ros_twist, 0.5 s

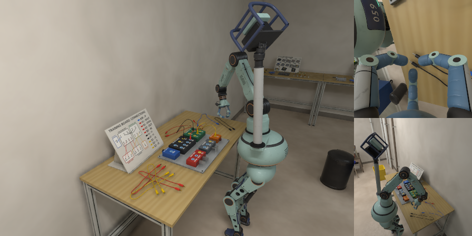R 254 -184 937, -37 32 -87, 59 -65 -49, 22, tips 0 -19 133, 16 10 132, -17 10 133. Base. Camera -302 1486 1661, 49 -78 -39, -85 -53 0

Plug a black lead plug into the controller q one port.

twist: {linear: {x: -0.033, y: -0.070, z: -0.144}, angular: {x: 0.22, y: 0.05, z: 0.21}}
gripper: {position: 0.023}
thumb: {thumb_x: 0.000, thumb_y: 0.000, thumb_z: 0.000}
index: {index_x: 0.000, index_y: 0.000, index_z: 0.000}
middle: {middle_x: 0.000, middle_y: 0.000, middle_z: 0.000}
cmd_vel: {linear: {x: 0.000, y: 0.000}, angular: {z: 0.000}}
